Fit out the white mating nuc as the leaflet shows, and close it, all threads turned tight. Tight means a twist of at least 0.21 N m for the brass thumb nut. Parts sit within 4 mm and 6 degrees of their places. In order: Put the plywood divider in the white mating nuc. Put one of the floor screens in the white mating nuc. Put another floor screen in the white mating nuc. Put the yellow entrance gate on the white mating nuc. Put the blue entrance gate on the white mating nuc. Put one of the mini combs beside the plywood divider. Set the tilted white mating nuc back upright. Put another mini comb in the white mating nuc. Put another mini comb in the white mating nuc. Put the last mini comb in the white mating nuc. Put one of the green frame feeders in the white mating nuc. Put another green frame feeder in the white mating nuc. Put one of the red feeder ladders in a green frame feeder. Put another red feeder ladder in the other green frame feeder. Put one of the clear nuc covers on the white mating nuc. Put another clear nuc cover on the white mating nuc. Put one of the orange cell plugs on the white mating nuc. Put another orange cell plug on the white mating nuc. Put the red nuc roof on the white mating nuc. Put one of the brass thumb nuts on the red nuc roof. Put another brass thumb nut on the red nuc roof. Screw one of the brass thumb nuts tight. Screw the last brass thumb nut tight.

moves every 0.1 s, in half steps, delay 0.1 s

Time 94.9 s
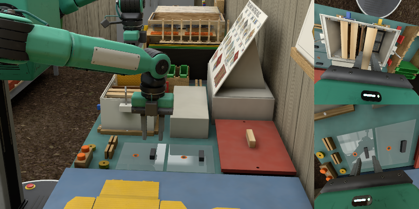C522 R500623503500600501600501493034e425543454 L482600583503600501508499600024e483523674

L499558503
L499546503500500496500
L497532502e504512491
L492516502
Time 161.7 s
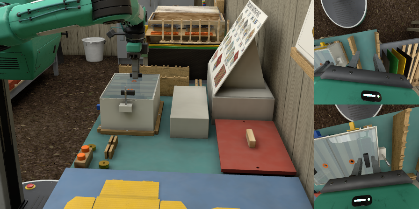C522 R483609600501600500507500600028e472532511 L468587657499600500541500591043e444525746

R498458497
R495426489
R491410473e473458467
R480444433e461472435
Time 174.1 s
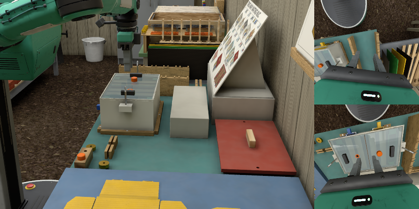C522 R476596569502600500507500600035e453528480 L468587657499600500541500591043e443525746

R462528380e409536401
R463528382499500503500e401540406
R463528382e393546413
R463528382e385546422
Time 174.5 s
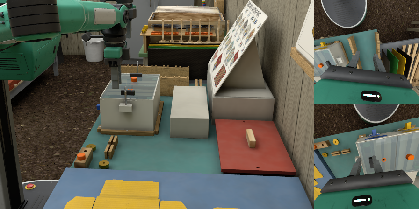C522 R469602543501600500507500600035e431536459 L468587657499600500541500591043e443525746

R463528382e376546430
R464528384
R464528384
R465528381
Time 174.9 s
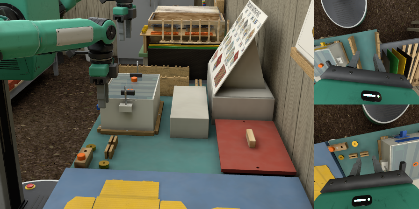C522 R461609518501600500507499600035e403547446 L468587656499600500541500591043e444525746

R465528381
R466528383
R468528393
R473528409
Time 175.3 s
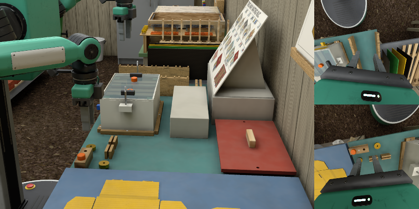C522 R454615494501600501507499600035e376558443 L468587656499600500541500591043e444525746

R484524442
R493520476
R498510497
hold
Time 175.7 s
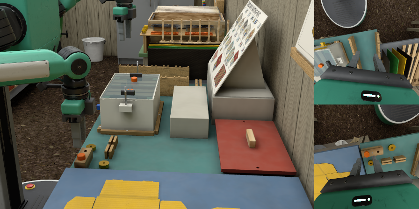C522 R452620486501600500507500600035e370560444 L469587656499600500541500591043e444525746

hold
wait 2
R499498503
R500498504
R500498504
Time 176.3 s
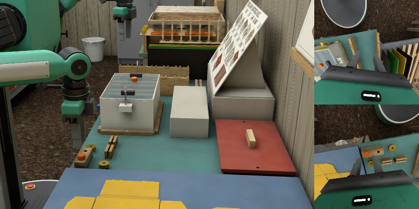C522 R452620486501600500507500600035e370560444 L468587656499600500541500591043e444525746

hold
hold
hold
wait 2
R498510501
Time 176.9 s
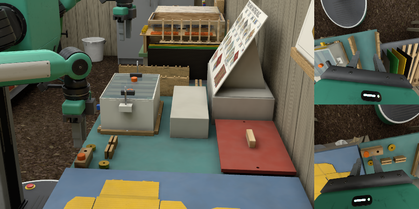C522 R453620487501600500507500600035e370560444 L468587656499600500541500591043e444525746

R498524501
R497538499
R497544499
R498536501
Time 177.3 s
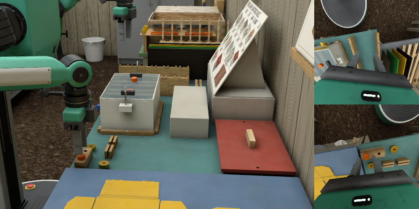C522 R453627487500600500507500600035e371559444 L468587656499600500541500591043e444525746

R498520501
R498506501
R498500501
hold
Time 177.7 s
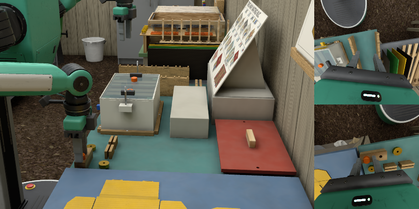C522 R453630487501600500507500600035e372559443 L468587656499600500541500591043e444525746

R498498501500498500466
hold
R498498501500500500500
hold
hold
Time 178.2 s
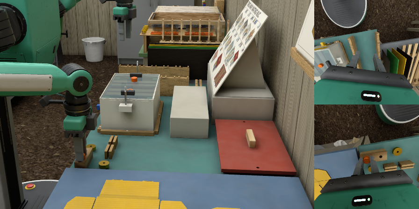C522 R453630486500600500506500600021e372559443 L468587656499600500541500591043e444525746

hold
R498480501
R499458503
R500426504
R503400510
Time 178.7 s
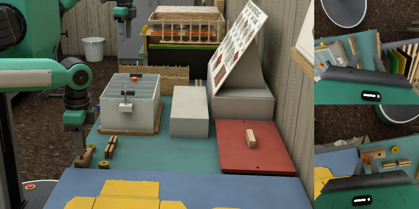C522 R453622487501600500506500600021e370559444 L468587656499600500541500591043e444525746

R510390529
R518394552
R529414578
R535440600e611448505
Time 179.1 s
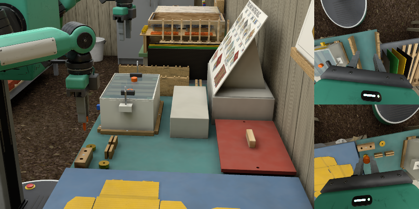C522 R456601496501600500506500600021e381555443 L468587656499600500541500591043e444525746

R539464614e625434513
R538478617e627434524
R539488619e632440537
R540488621e632442548
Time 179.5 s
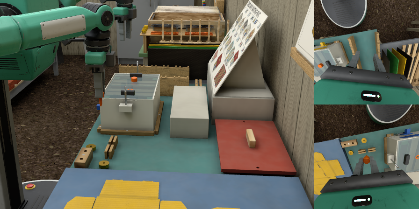C522 R465595520500600499506501600021e408542448 L469587656499600500541500591043e444525746

R540488621e630448559
R540488621e624454570
R540490621e620460579
R540496616e611466587
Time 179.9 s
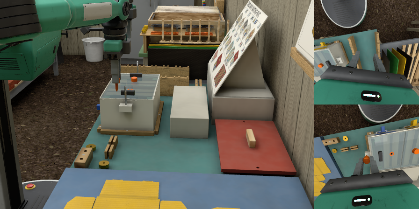C522 R474593545500600499506501600021e434531462 L469587656499600500541500591043e444525746

R537510606
R529522590
R517526555
R506522522
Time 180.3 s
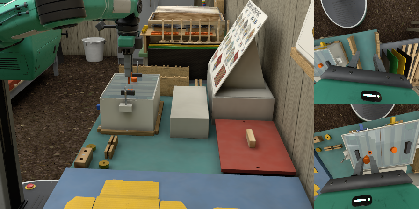C522 R480596564500600499506501600021e451529477 L469588657499600500541500591043e444525746

R499512503
hold
R499500498
hold
hold
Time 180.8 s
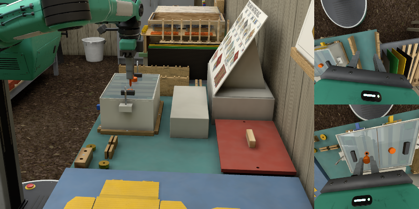C522 R480598564501600500506500600021e451530477 L468587657499600500541500591043e444525746

hold
hold
R496498498
hold
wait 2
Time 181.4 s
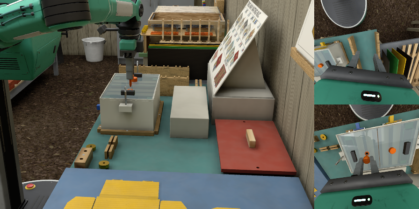C522 R480598564501600500506500600021e451530477 L468587657499600500541500591043e444525746

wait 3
R496502500
R495508503500502500500
R497516502
R497520499
R497522499
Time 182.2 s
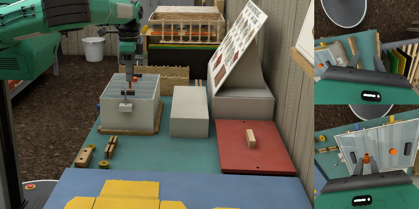C522 R480601565500600500507500600021e452532478 L468587657499600500541500591043e444525746

R497522499e505506504
R497518499
R497524499
R497528499
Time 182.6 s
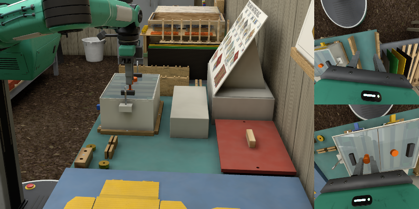C522 R480604565501600500507500600021e452532478 L468587657500600500541500591043e444525746

R499528498
R496526498
R496526498
R496524498
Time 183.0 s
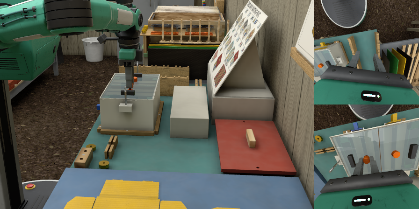C522 R480606565501600500507500600021e453533478 L468587657499600500541500591043e444525746

R496522498
R496520498
R496520498
hold
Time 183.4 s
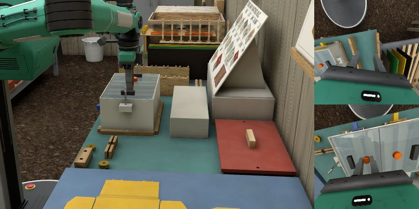C522 R480608565501600500507500600021e453534478 L468587657500600500541500591043e444525746

hold
R496508498
R497502499498500501514
R497500499
hold
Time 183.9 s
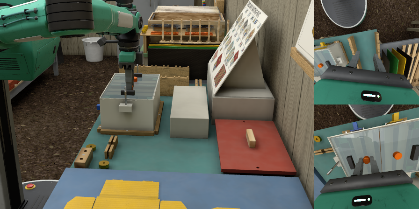C522 R480608565501600499507501600035e453534478 L469588657499600500541500591043e444525746

hold
R497494499
R499482498
R502464496
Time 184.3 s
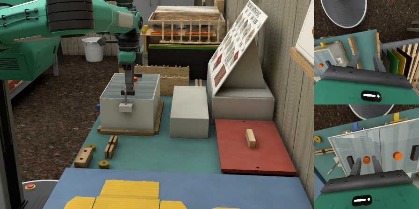C522 R480607565501600499507501600035e453534478 L468587657499600500541500591043e443525746

R515436491501500497500
R531424481500500496500e480466491
R563452464500500493500e483484487
R590492448500500493540e493512488
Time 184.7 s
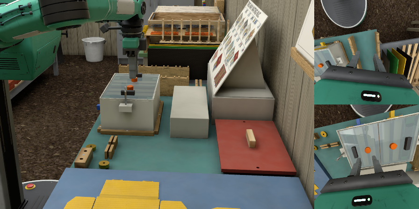C522 R487594561504600499507500600035e450529476 L468587657500600500541500591043e444525746

R604520439499500494540e499522491
R605526438499500491540
R605526441498500489530
R604526439497500488500
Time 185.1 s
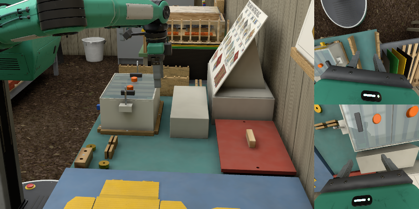C522 R509599548508600499507500600101e450534475 L469587656499600500541500591043e443525746

R605526441499500487500e513520506
R605528441500500488500
R605526441500500488500
R605528441497500488500
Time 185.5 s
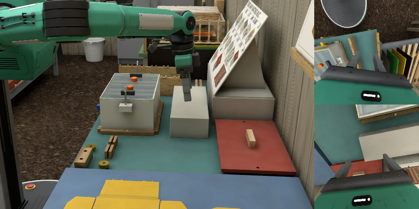C522 R532605536516599499507499600101e453539476 L468587656499600500541500591043e444525746

R605526441497500488500
R605524441498500489500
R605524441498500489500
R604526444499500491500e540530551
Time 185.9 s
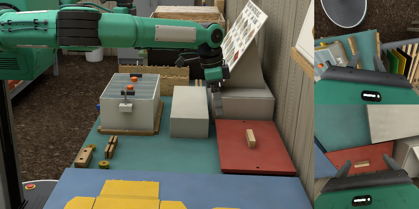C522 R554610523522597499507500600101e460545483 L468587656500600500541500591043e443525746

R593528448498500492500
R577526458499500494500
R547524474
R521518488
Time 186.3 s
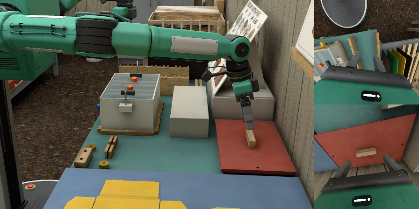C522 R571616514525597499507500600101e467551492 L469587657499600500541500591043e443525746

R505508497
hold
hold
hold
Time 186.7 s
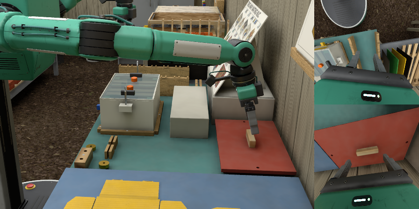C522 R571617514526597498507500600101e467552493 L468587656499600500541500591043e443525746

hold
hold
R497498502
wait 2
R498498501
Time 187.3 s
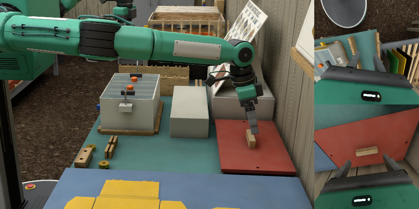C522 R572618514526597498507500600101e467552493 L468587656499600500541500591043e443525746

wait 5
R497512502
R499528505
R499546505
R499550503
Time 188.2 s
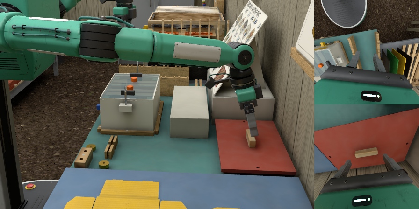C522 R572622515526597498507500600101e468555494 L468587656499600500541500591043e443525746

R497542499
R497522499
R497508499
hold
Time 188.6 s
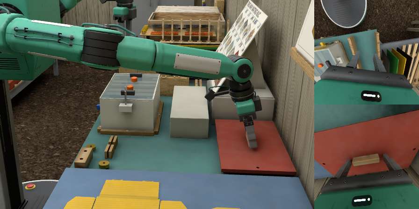C522 R572629515526597498507500600101e468558495 L469587656499600500541500591043e443525746

R497498499
R497498499500500500460
hold
hold
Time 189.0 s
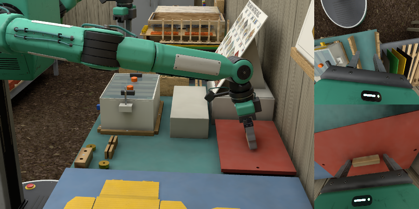C522 R572630515525597498507500600080e469559495 L468587656499600500541500591043e443525746

hold
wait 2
R497486502
R497472502
R496446500
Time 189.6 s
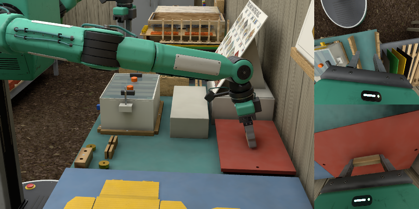C522 R572629515525597498507500600080e468557495 L469587656499600500541500591043e443525746

R490422499
R486398499
R479390501
R458396504
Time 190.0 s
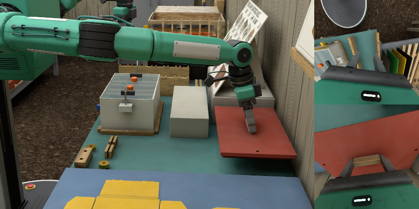C522 R570612515526597498507500600080e466548491 L468587656499600500541500591043e443525746

R433414505e458446450
R409434504e442454435
R395450505e439466434
R390460508e436476436
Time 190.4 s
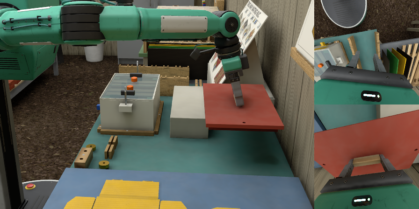C522 R555596516526596498507500600080e454538477 L468587656499600500541500591043e443525746

R389462509e434478442
R389462509e435484446
R390462511e440488455
R391464521e444488462
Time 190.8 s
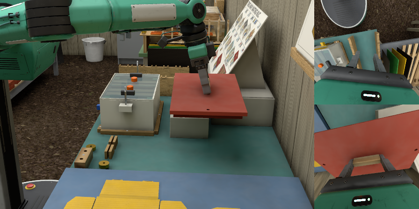C522 R532589518526596497507501600080e439534465 L468587656499600500541500591043e443525746

R395470536e455490471
R405476555501498502500e473488486
R415482575e494484501
R428490590e517482516
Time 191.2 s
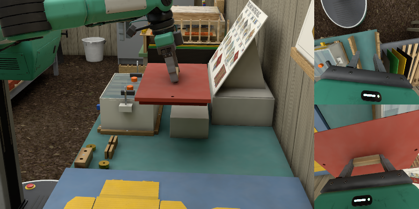C522 R511583526526596498507500600080e432531461 L468587656499600500541500591043e443525746

R436494599e530476526
R441496604e541476536
R441496604e545474543
R440498602e549472550
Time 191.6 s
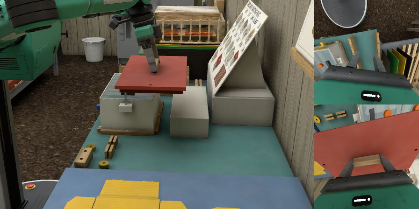C522 R498583546526597497507501600080e440526468 L469587656499600500541500591043e444525746

R440498602e550470556
R442498601e553470564
R443502595e552476567
R456520574e545490555
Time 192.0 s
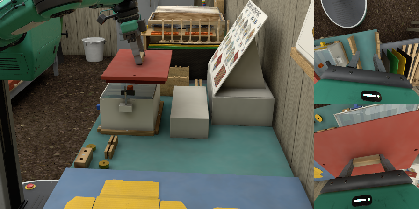C522 R486583567526596497507501600080e450519481 L468587656499600500541500591043e444525746

R470540546e536504539
R485538521
R494524506503500501500
R497510499
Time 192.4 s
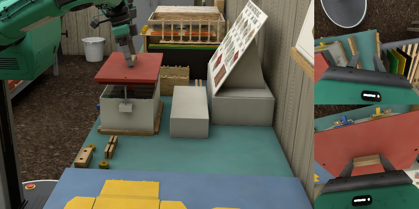C522 R481590576526597498506501600080e456521487 L469587657499600500541500591043e444525746

hold
hold
hold
hold
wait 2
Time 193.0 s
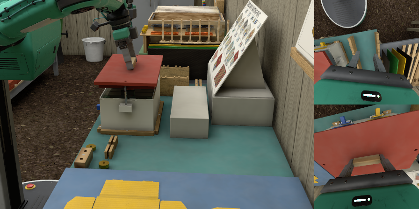C522 R481591576526597498507500600080e456521487 L468587657499600500541500591043e444525746

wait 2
R496500498
R495504496497500499500
R496508498
R497508499
R497508499
